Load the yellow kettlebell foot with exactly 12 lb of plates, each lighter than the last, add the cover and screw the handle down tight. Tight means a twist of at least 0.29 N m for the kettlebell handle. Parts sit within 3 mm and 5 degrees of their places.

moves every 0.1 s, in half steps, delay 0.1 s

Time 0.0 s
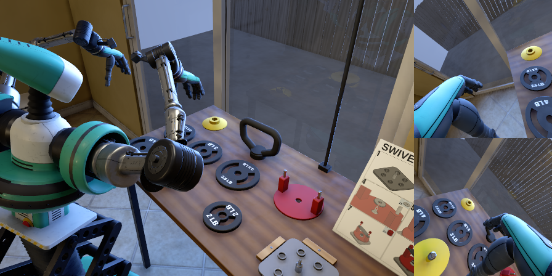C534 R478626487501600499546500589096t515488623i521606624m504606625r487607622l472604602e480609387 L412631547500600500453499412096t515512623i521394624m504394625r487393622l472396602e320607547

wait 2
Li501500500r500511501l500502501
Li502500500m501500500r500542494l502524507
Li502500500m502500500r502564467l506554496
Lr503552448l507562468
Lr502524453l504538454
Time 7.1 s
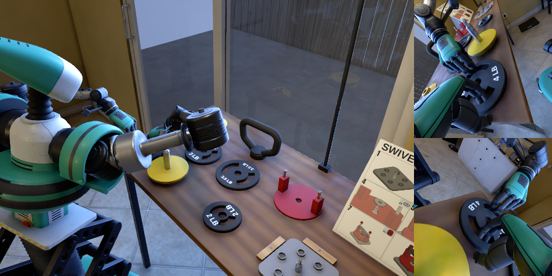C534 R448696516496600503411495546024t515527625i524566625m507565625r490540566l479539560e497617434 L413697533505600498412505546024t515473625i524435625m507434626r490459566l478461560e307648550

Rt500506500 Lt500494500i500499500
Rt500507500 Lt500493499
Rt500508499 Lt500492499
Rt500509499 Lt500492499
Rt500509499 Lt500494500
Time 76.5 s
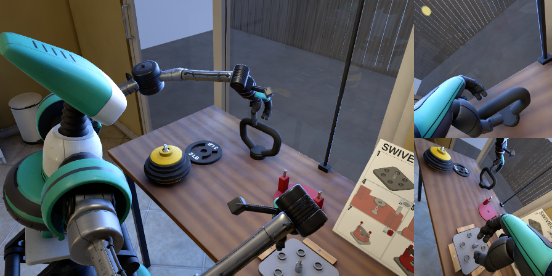C534 R535645369500600500517500598024t515527624i523566625m506567625r490540566l479539559e465637322 L544660512500600500429500430048t515484624i524421625m506421625r490460566l479461559e445621524

L498510499
L497512501t500501500
L499512502
L500510500
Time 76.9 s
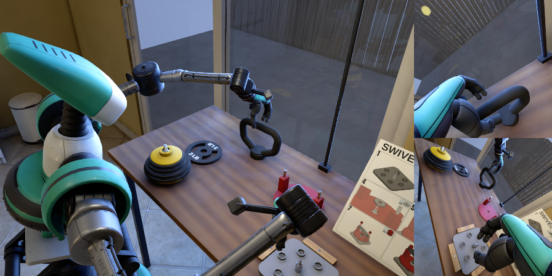C534 R535645369500600500517500598024t515527624i523566625m506567625r490540566l479539559e465637322 L544663512499600500429499430050t515486624i524421625m506421625r490460566l479461559e445622524

L500510500
L500510500
L499510502
L500510500
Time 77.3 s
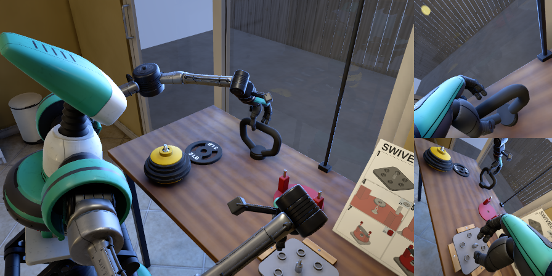C534 R535645369500600500517500598024t515527624i523566625m506567625r490540566l479539559e465637322 L544665512499600500429499430050t515486624i524421625m506421625r490460566l479461559e445623525

L498510499
L498510499
L500508500
L500506500e501496498
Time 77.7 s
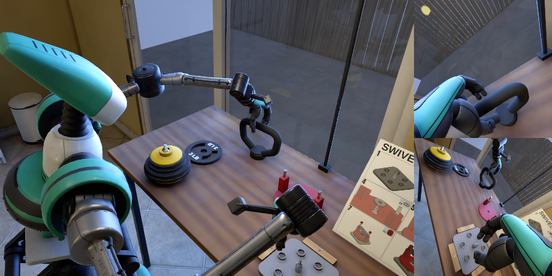C534 R535645369500600500517500598024t515527624i523566625m506567625r490540566l479539559e465637322 L544667512499600500429499430050t515486624i524421625m506421625r490460566l479461559e445624525

hold
hold
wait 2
Lt500495500i500505500m500505500
hold
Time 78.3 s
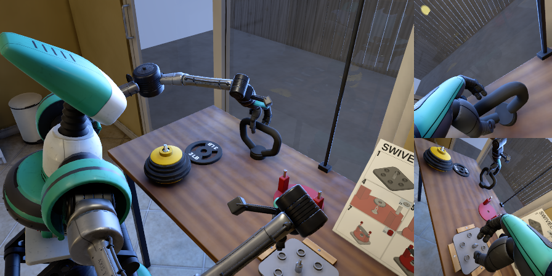C534 R535645370500600500517500598024t515527624i523566625m506567625r490540566l479539559e465637322 L544668512499600500429499430050t515486624i524421625m506421625r490460566l479461559e445623525

Lt500495500i500505500m500505500
Lt500496500i500505500m500505500
Lt500496500i500505500m500505500
Li500505500m500505500
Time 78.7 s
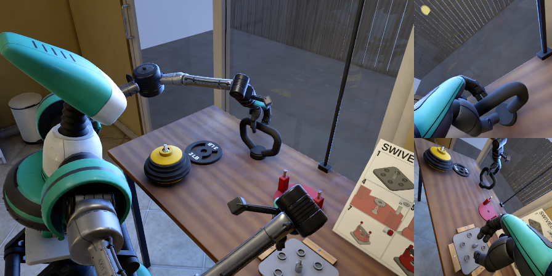C534 R535645369500600500517500598024t515527624i523566625m506567625r490540566l479539559e465637322 L544668512499600500429499430037t515480624i524428625m506428625r490460566l479461559e445623525

Lt500496500i500505500m500505500
Lt500496500i500505500m500505500
Lt500496500i500505500m500505500
Lt500496500i499500500m500500499
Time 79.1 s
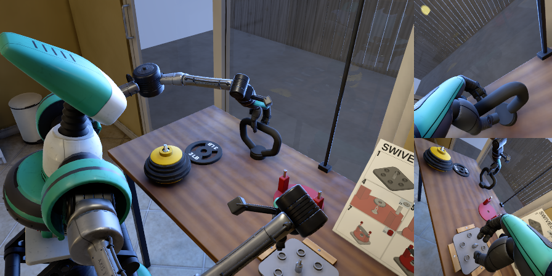C534 R535645370500600500517500598024t515527624i523566625m506567625r490540566l479539559e465637322 L544668513499600500429499430028t515475624i524433626m506433626r490460566l479461559e445623525

Lt500496500i500499500
Lt499496500
Lt499496500
Lt500496500
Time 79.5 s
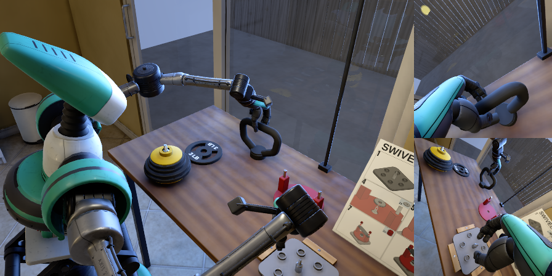C534 R535645369500600500517500598024t515527624i523566625m506567625r490540566l479539559e465637322 L544668512499600500429499430025t515471625i524432626m506431625r490460566l479461559e445623525

Lt501495499i499505499m500503500r500500499
Lt502485495i499510497m500508497r500500497l500500498
Lt503475490i498515495m499513495
Lt503474489i498515495r500500497l501500497
L500492500501502498500t503474490m499512496r500500497
L500484500501504498500i498514496r500500497l501499497
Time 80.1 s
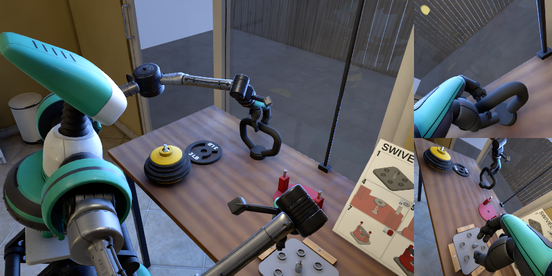C534 R535645370500600500517500598024t515527624i523566625m506567625r490540566l479539559e465637322 L544668512499600500429499430020t515468624i524434625m506434624r490460563l479461557e445623525

L496470500500510500500r500500497
L491452496501520498500m500512495r500500497l500500498
L477436492499528497500r500500497l500500498
L461424487499534497500
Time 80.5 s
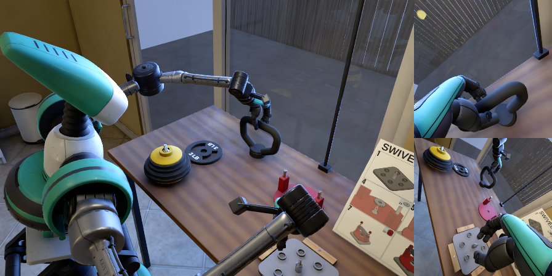C534 R536645370500600500517500598024t515527624i523566625m506567625r490540566l479539559e465637322 L543663512500600500422500437020t516469624i524434625m506434625r491460559l479460554e442621529

L445428481500536500500
L436436478500538500500t502474490r499499499l500499499e445478548
L430446476500540500500e443480547
L428444475500540500500e444486542
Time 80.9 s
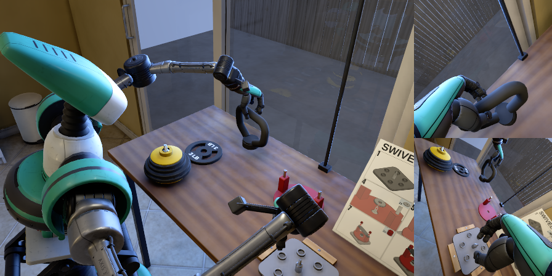C534 R536645370500600500517500598024t515527624i523566625m506567625r490540566l479539559e465637322 L532651509500600500408500460020t516469624i524434625m506434625r490460558l479460552e431617539

L426446474500538500500r500499499l500499499e446496539
L426442474500538500500e450494532
L426446474499540502500e453494529
L428446475499540502500r500498499e453494524
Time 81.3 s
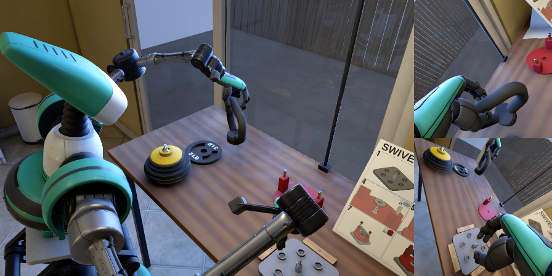C534 R535645370500600500517500598024t515527624i523566625m506567625r490540566l479539559e465637322 L517641504501600501401501487020t515469624i524434625m506434625r490459557l478458551e421616547

L426452474499538502500e457500522
L424456474499538502500e458502521
L422462473499540502500e458506521
L420466472499540502500e456506519
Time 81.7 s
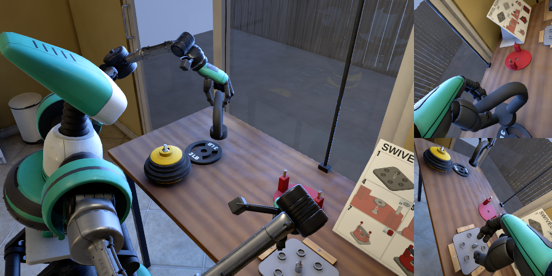C534 R535645370500600500517500598024t515527624i523566625m506567625r490540566l479539559e465637322 L501634500500600501401500515020t515469624i524434625m506434625r490457556l478458551e412617552

L419474471499540502500e461506515
L420482472499538502500e461510515
L423488472499538502500e461512515
L423492472499540502500e462514514
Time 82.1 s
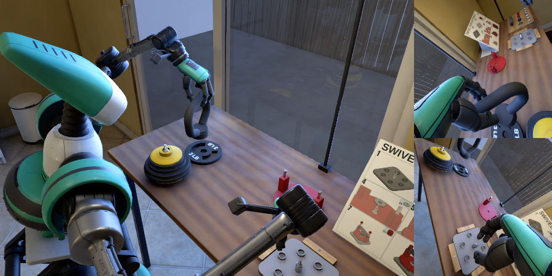C534 R535645370500600500517500598024t515527624i523566625m506567625r490540566l479539559e465637322 L485630495501600501409500542020t515469624i524434625m506434625r490457556l478458551e403619555

L423496472499540502500e462516514
L422500473499538502500e466516512
L428498475499536502500e468514508
L439496477499530502500e477508506
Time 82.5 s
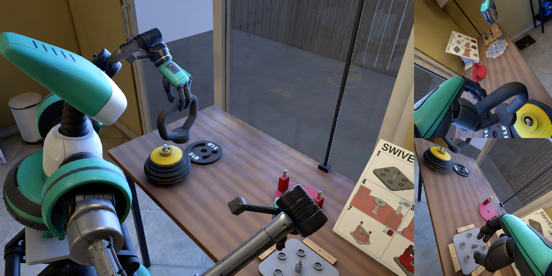C534 R535645370500600500517500598024t515527624i523566625m506567625r490540566l479539559e465637322 L469631490501600501424500565020t515469624i524434625m506434625r490457556l478458551e396622558

L454496482499524502500
L470494488499516502500
L484494495499508502500
hold
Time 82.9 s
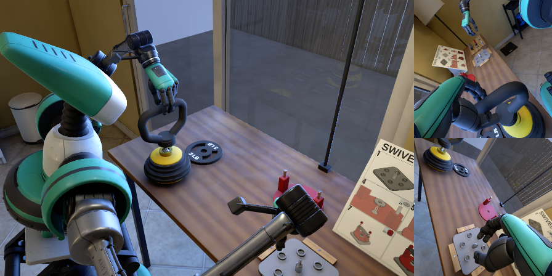C534 R535645370500600500517500598024t515527624i523566625m506567625r490540566l479539559e465637322 L460632487501600501435500576020t515469624i524434625m506434625r490457556l478458551e393623558

hold
hold
L497492498
L494492498
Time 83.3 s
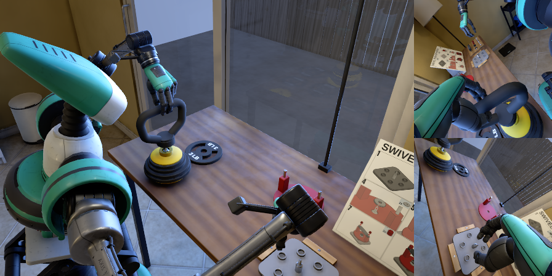C534 R535645370500600500517500598024t515527624i523566625m506567625r490540566l479539559e465637322 L460632487500600500435500576020t515469624i524434625m506434625r490457556l478458551e393623558

L493494500
L493494500
L493494500
L493492500
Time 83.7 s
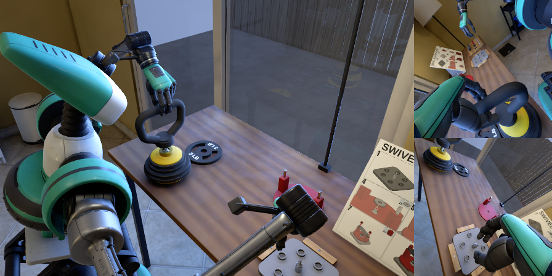C534 R535645370500600500517500598024t515527624i523566625m506567625r490540566l479539559e465637322 L459632487500600500435500576020t515469624i524434625m506434625r490457556l478458551e392624559

hold
hold
hold
L498494499
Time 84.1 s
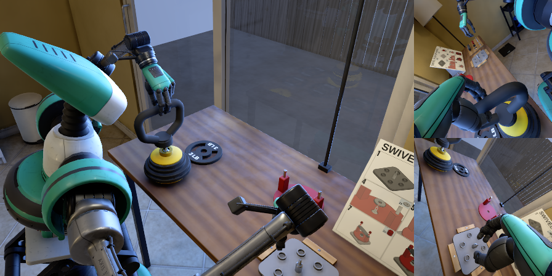C534 R535645370500600500517500598024t515527624i523566625m506567625r490540566l479539559e465637322 L458632487500600500435500576020t515469624i524434625m506434625r490457556l478458551e391624559

L500496500
L501498498
L501498498
hold
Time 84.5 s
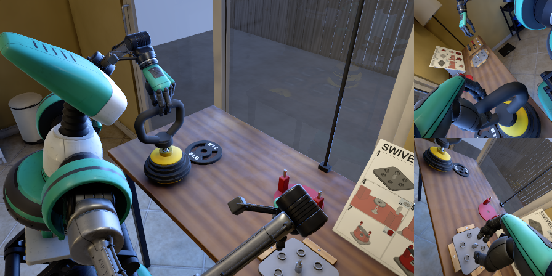C534 R535645370500600500517500598024t515527624i523566625m506567625r490540566l479539559e465637322 L458633487500600500435500576020t515469624i524434625m506434625r490457556l478458551e392624559

L498496499
L498496499
L498496499
L498496499
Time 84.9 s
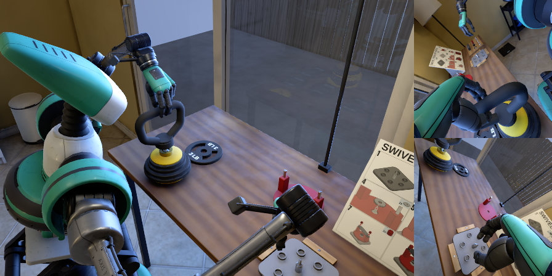C534 R535645370500600500517500598024t515527624i523566625m506567625r490540566l479539559e465637322 L459634487500600500435500576020t515469624i524434625m506434625r490457556l478458551e391625559

L498496499
L498496499
L498496499
L498498499
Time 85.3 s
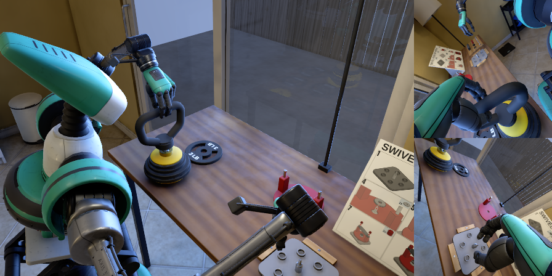C534 R535645370500600500517500598024t515527624i523566625m506567625r490540566l479539559e465637322 L458635487501600500435500576020t515469624i524434625m506434625r490457556l478458551e391625559

hold
L500498500
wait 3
L498496499
L498492499
L500488500
L500484500t501474490i499513496
L498482499
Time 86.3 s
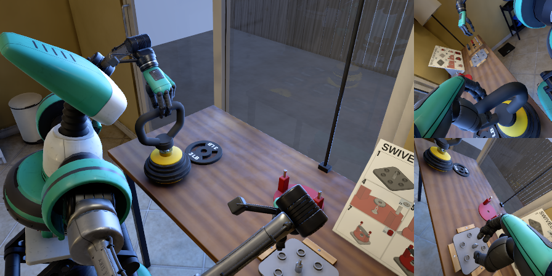C534 R535645370500600500517500598024t515527624i523566625m506567625r490540566l479539559e465637322 L459634487500600500435500576020t515469624i524434625m506434625r490457556l478458551e391625559

L497482498
hold
hold
hold
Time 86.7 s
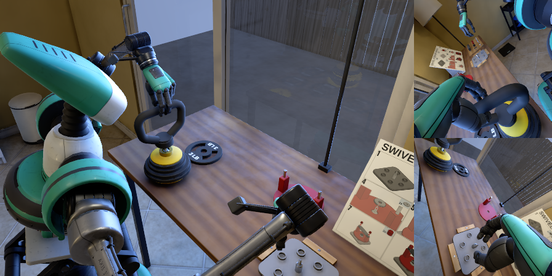C534 R535645370500600500517500598024t515527624i523566625m506567625r490540566l479539559e465637322 L458633487500600500435500576020t514469624i525434625m507433625r490457556l478458551e392624559

L500494500t503474490m499513494
hold
L500494500
L500494500
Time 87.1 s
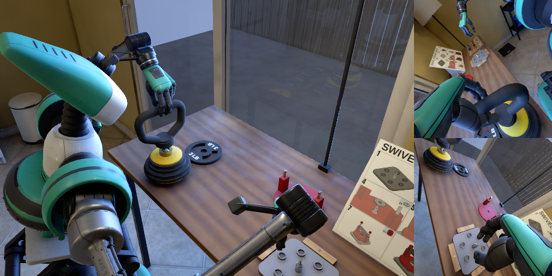C534 R535645370500600500517500598024t515527624i523566625m506567625r490540566l479539559e465637322 L459633487500600500435500576020t514469624i525434625m506433625r490457556l478458551e392624559

L498496499
L498496499
L498496499
L498496499
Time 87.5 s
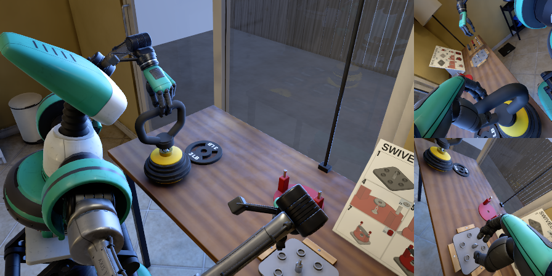C534 R535645370500600500517500598024t515527624i523566625m506567625r490540566l479539559e465637322 L459634488500600500435500576020t514469624i525434625m506433625r490457556l478458551e392625559

L498496499
L498496499
L498496499
L498496499t504474489
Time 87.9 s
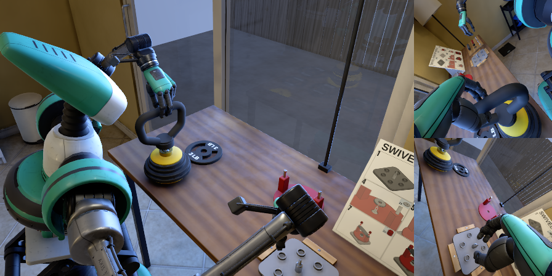C534 R535645370500600500517500598024t515527624i523566625m506567625r490540566l479539559e465637322 L459635488500600500435500576020t514469624i525434625m506433625r490457556l478458551e391625559

L498496499
L498496499
hold
hold
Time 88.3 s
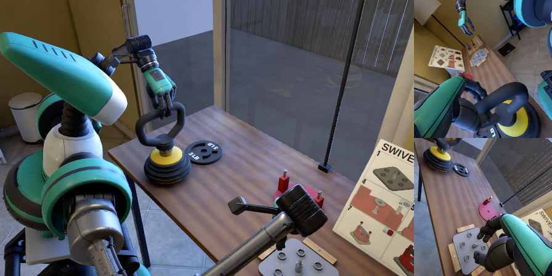C534 R535645370500600500517500598024t515527624i523566625m506567625r490540566l479539559e465637322 L459635488500600500435500576020t515469624i525434625m506434625r490457556l478458551e391625559

hold
L498494499
L498498499
L498500499
L498500499
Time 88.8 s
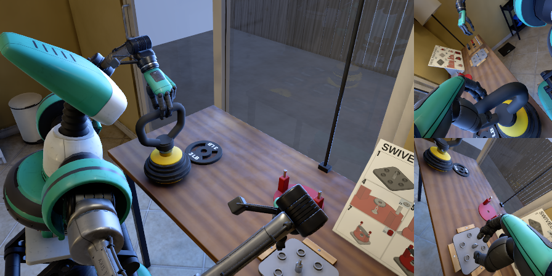C534 R535645370500600500517500598024t515527624i523566625m506567625r490540566l479539559e465637322 L459636487500600500435500576020t515469624i525434625m506434625r490457556l478458551e391626559

L498500499
L498500499500504500500
L498498499500516500500
L497498498500534500500e516500498
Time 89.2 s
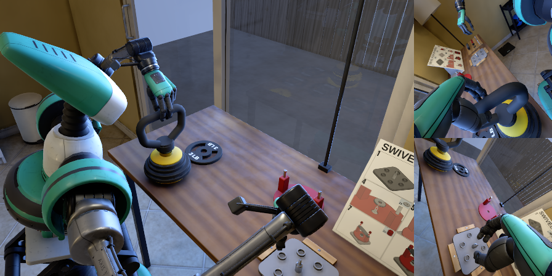C534 R535645370500600500517500598024t515527624i523566625m506567625r490540566l479539559e465637322 L459637488501600500437500578020t515469624i525434625m506434625r490457556l478458551e391627559

L497498498500558500500
L497498498502578501500t501474490i498514496
L498498496502588501500
L496498495501586503500e571508486
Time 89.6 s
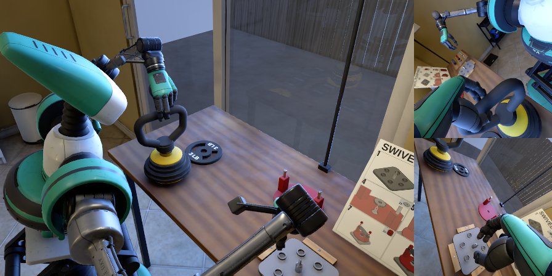C534 R535645370500600500517500598024t515527624i523566625m506567625r490540566l479539559e465637322 L459637488501600500476500597020t518469624i524434625m506435624r490457556l478458551e401628558

L495498497499556502500
L494498498500524500500
hold
L494496498
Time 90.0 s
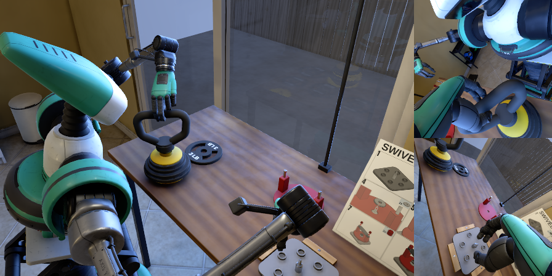C534 R536645370500600500517500598024t515527624i523566625m506567625r490540566l479539559e465637322 L459638488501600500508500600020t517469624i524434625m506435624r490457556l478458551e406629556

L498492499500500500500t500474490m500511496
hold
hold
hold
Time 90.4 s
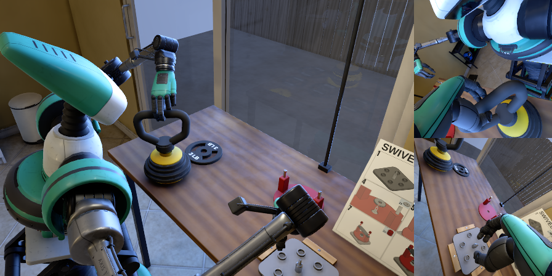C534 R535645370500600500517500598024t515527624i523566625m506567625r490540566l479539559e465637322 L459637488501600500508500600020t515469624i524434625m506434625r490457556l478458551e407629556

L497500501t501478492i498512497m499511496
Lt500490497i499505499m500505498
Lt501500500i500499500m500499500
L494496498t501501500
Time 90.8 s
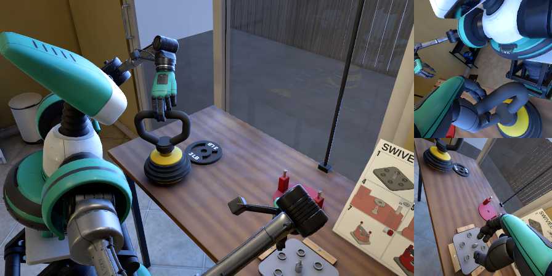C534 R536645370500600500517500598024t515527624i523566625m506567625r490540566l479539559e465637322 L460638488501600499508501600021t514470624i524434626m506434625r490457556l478458551e406629556

Lt501501500i500498500m500498500
Lt501501500i500498500m500498500
Lt501504500i500495500m500495500
Lt501512500i500491500m500491500r500502503l500502504
